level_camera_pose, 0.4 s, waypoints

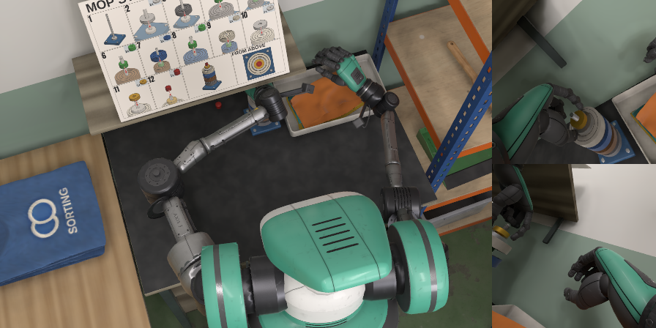R 145 1575 1012, -78 34 53, -24 -94 24, 20, tips 15 29 124, 21 64 125, 4 65 125, -12 64 122, -28 67 109. L -21 1540 911, -7 98 21, 34 22 -91, 16, tips -1 -25 124, 31 -67 125, 7 -44 69, -10 -41 63, -22 -41 56. Base. Camera 1709, -4 91 41, 100 4 0
R536894503422534553476406524020t500500500i500500500m500500500r500500500l500500500 L495885478493598521534522409016t500500500i500500500m500500500r500500500l500500500 B500500500

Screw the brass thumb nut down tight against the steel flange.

Lt518499499i484502499m500500499l501500499
